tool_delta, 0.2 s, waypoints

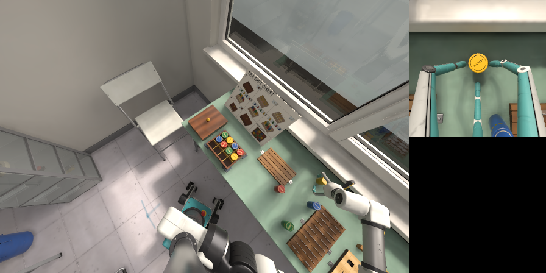R 695 876 36, 37 88 29, 18 24 -96, 64, tips 0 -39 199, 34 20 200, -33 19 199. Base. Camera 907, -1 93 36, 100 1 0

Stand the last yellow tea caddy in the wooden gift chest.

R500500500499499500501t500500500i500500500m499501500 B500500500
